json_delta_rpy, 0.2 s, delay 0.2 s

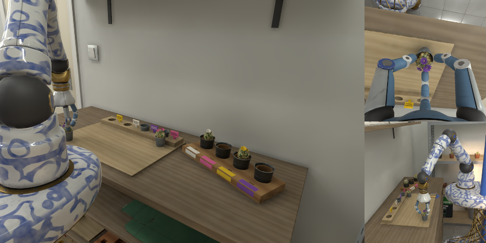R 354 350 74, 1 -1 -100, 37 93 -1, 43, tips 0 -29 146, 25 15 147, -26 15 147. Base. Camera -167 -523 435, 81 49 -33, 53 -84 5

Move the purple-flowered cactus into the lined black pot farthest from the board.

{"arm": {"grip": 0.24, "thumb": {"thumb_x": 0.0, "thumb_y": 3.8, "thumb_z": 0.2}, "index": {"index_x": -4.0, "index_y": -3.1, "index_z": 0.1}, "middle": {"middle_x": 5.2, "middle_y": -2.0, "middle_z": 0.7}}}
